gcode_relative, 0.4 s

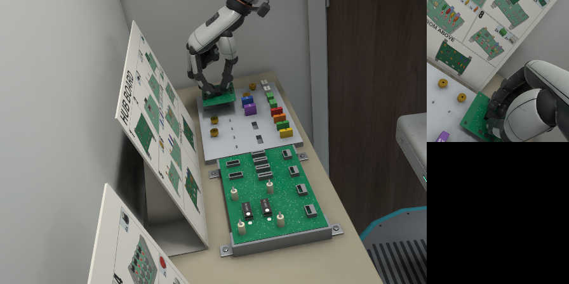R 623 -154 64, 3 1 -100, 99 11 3, 13, tips 22 48 176, 34 83 178, 9 82 178, -14 60 80, -31 59 72. Camera 529 809 561, 11 -82 -57, -99 -2 -17

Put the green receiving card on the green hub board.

G91 G1 X-15.1 Y80.4 Z11.4 A0.0 B-0.5 C0.7 S0.0
